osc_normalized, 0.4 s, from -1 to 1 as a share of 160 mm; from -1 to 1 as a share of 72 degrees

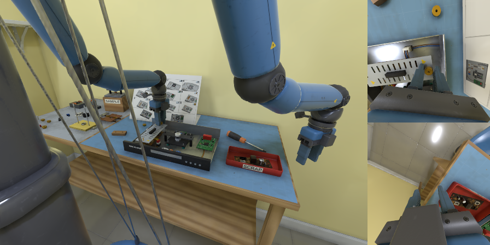R 405 -546 72, 0 0 -100, -62 78 0, 46. L 504 82 63, 0 0 -100, 95 -32 0, 26. Base. Camera -198 -301 436, 85 31 -43, 35 -94 1

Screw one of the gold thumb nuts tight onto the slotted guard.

[0.000, 0.000, 0.000, 0.000, 0.000, 0.000, 0.01, -0.006, 0.001, 0.001, 0.000, -0.001, 0.705, 0.46, 0.000, 0.000, 0.000]
